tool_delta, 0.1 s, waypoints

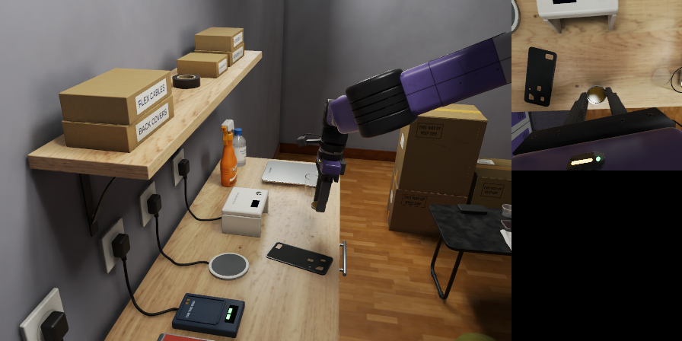R 187 590 1028, -11 99 0, 1 0 100, 41. Camera 665, 1 43 90, 100 -1 0

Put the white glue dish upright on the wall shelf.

R522482458500500500498
